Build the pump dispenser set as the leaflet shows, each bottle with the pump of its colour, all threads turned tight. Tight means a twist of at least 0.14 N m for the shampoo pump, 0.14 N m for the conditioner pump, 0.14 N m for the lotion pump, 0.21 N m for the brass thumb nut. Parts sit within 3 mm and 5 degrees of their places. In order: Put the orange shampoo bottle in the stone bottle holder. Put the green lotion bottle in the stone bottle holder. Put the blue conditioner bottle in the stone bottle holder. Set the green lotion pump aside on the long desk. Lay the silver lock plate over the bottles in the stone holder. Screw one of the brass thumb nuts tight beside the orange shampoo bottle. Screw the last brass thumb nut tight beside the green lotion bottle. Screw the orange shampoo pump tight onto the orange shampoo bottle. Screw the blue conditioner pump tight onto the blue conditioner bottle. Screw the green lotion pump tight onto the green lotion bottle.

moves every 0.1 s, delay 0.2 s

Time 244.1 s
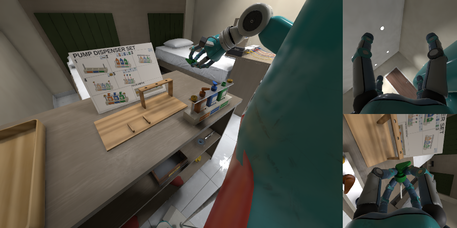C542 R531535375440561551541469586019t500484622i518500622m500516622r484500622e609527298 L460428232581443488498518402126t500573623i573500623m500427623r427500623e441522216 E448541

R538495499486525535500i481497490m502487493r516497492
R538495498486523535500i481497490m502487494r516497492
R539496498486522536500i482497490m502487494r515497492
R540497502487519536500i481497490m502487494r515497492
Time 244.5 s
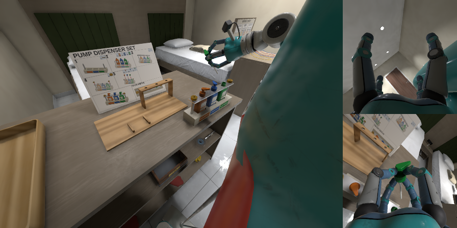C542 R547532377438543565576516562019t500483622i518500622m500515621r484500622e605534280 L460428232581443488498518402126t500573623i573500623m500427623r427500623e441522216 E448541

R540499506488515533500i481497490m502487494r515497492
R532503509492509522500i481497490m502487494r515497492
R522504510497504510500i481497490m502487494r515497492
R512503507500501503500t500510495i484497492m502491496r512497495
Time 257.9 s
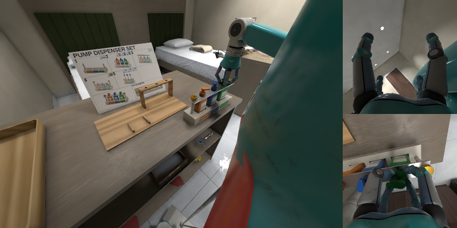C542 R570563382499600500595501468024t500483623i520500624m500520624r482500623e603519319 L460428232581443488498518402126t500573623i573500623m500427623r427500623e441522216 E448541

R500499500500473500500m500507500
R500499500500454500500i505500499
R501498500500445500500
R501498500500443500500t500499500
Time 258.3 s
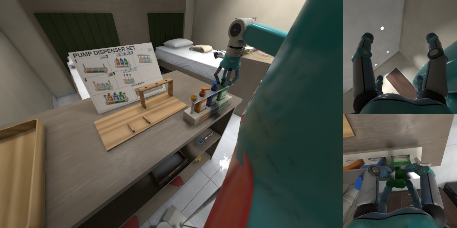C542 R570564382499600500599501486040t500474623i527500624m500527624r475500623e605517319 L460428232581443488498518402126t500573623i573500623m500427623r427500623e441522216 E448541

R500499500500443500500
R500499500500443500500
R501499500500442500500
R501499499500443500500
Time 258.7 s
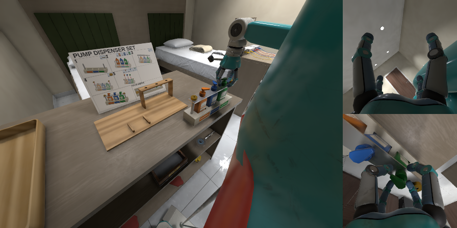C542 R570563382500600500577500563044t500472623i529500623m500529624r472500623e609510322 L460428232581443488498518402126t500573623i573500623m500427623r427500623e441522216 E448541

R500498500500443500500
R500498500500443500500
R501499500500443500500
R500499500500442500500
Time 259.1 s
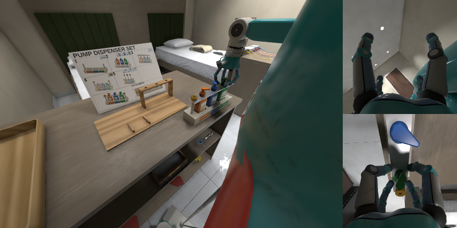C542 R570563382500600501503499600044t500472623i529500623m500529624r472500623e613503324 L460428232581443488498518402126t500573623i573500623m500427623r427500623e441522216 E448541

R500499500499442499500
R501498500500442499500
R501498500500443500500
R500499499500443500500
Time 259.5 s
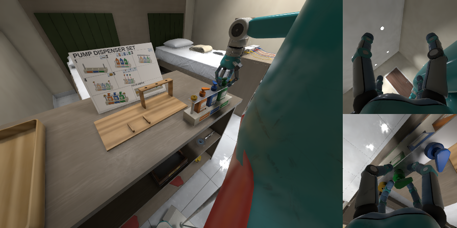C542 R570564382500600500427500568044t500472623i529500623m500529624r472500623e614497326 L460428232581443488498518402126t500573623i573500623m500427623r427500623e441522216 E448541

R500499500500443500500
R500498500500443499500
R501498500500443499500
R500499500500443499500t500505499i496500500m500495499r504500500
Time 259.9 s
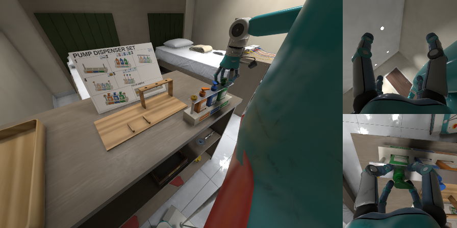C542 R570564382499600501400499491044t500472623i529500623m500529624r472500623e615491328 L460428232581443488498518402126t500573623i573500623m500427623r427500623e441522216 E448541

R501499499500442499500t500513499i489500500m500487499r512500500
R500499499499446500500t500512500i489500500m500487500
R500499500499466500500i489500500m500489500r511500500
Rt500505498i492500497m500492497r509500497
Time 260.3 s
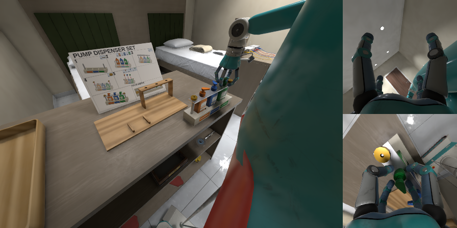C542 R570563382500600501441501419034t500477623i525500623m500524623r475500623e615487330 L460428232581443488498518402126t500573623i573500623m500427623r427500623e441522216 E448541

Rt500513492i483500490m500481489r518500489
R501499499t500520487i474500482m500473481r527500481
Rt500518489i475500484r526500483
Rt500519488i475500483m500473481r526500482
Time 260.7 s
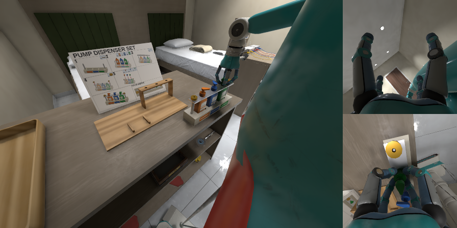C542 R570564382500600500468500405021t500483623i517500622m500517623r483500623e614486330 L460428232581443488498518402126t500573623i573500623m500427623r427500623e441522216 E448541

Ri474500483m500472481r527500482
R500498500500504500500t500516490i478500487m500476485r523500486
R500498500501524500500t500513493i482500491m500481489r519500490
R500499500501547500500
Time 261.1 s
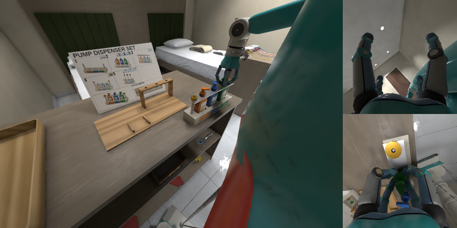C542 R570564382500600500467500406019t500484622i516500622m500517622r484500622e614486330 L460428232581443488498518402126t500573623i573500623m500427623r427500623e441522216 E448541

R501499499500558501500t500514492i481500489m500479487r520500488
R501499499500559501500t500513493i482500490m500480489r519500489
R501499499500560501500
R500499499500560500500
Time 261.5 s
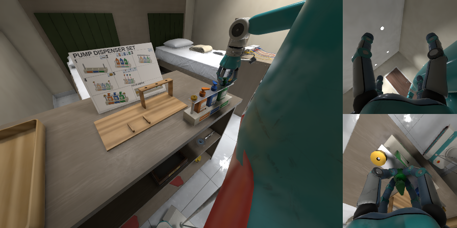C542 R570564382500600500415500447020t500484622i517500622m500517622r484500622e615488329 L460428232581443488498518402126t500573623i573500623m500427623r427500623e441522216 E448541

R500499500500561500500
R500499500500560500500
R500499499500560501500
R500499499500561501500
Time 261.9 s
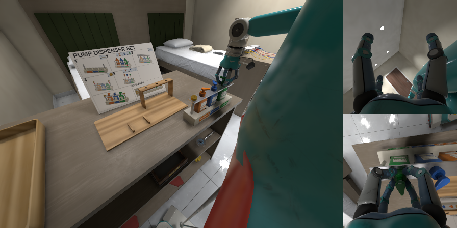C542 R570564382500600500409500542020t500484622i517500622m500517622r484500622e614494327 L460428232581443488498518402126t500573623i573500623m500427623r427500623e441522216 E448541

R500499499500560500500
R500500500500559500500
R500500500501560500500
R501499499501561500500
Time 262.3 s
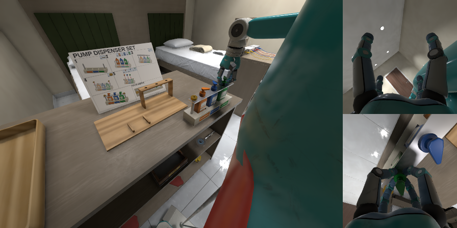C542 R570564382500600500475500597020t500484622i517500622m500517622r484500622e613499325 L460428232581443488498518402126t500573623i573500623m500427623r427500623e441522216 E448541

R500499499500560501500
R500499499500560501500
R500499499500560500500
R500499499500556500500
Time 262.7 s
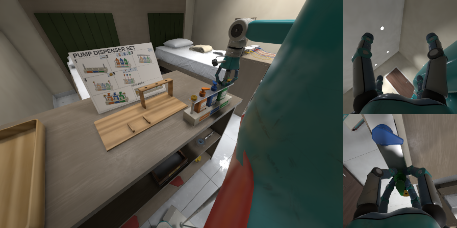C542 R570564382499600500560500580020t500484622i517500622m500517622r484500622e611507322 L460428232581443488498518402126t500573623i573500623m500427623r427500623e441522216 E448541

R500499499500536500500t500515492i481499489m500479487r520499488
R501499499500514500500t500517491i478499487m500476485r523499486
Rt500519489i475499484m500473482r525499483
Rt500520488i474499483m500472481r527499482
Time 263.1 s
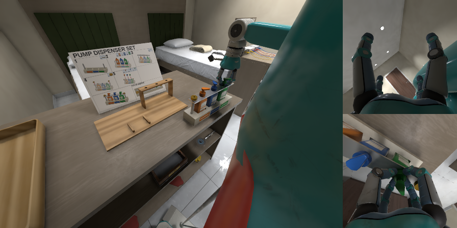C542 R570564382500600500592500538020t500484622i517500622m500517622r484500622e609511321 L460428232581443488498518402126t500573623i573500623m500427623r427500623e441522216 E448541

R501499499500502500500i474499483r526499483
R501499500500509500500i474499483m500473482r526499483
R501499500500515500500
R501499500500512500500
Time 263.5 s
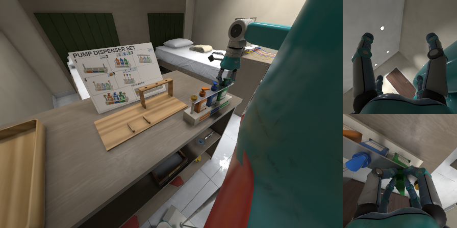C542 R570564382500600500593500536019t500484622i517500622m500517622r484500622e609511321 L460428232581443488498518402126t500573623i573500623m500427623r427500623e441522216 E448541

R500499499500506500500
hold
Ri474499483r526499483
R501499500500499500500i474499483r526499483
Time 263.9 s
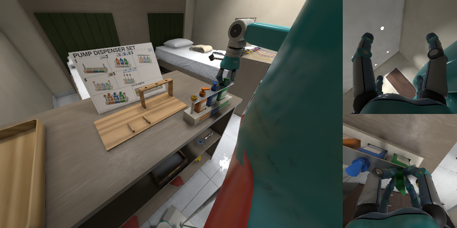C542 R570564382500600500597500524020t500484622i517500622m500517622r484500622e608513321 L460428232581443488498518402126t500573623i573500623m500427623r427500623e441522216 E448541

R501499500500486500500i474499483r526499483
R501499500500474500500t500515491i480499488m500478487r520499488
R500499499500480500500t500505498i493500497m500492497r507500497
Rt500499500i501500500m500501500r499500500
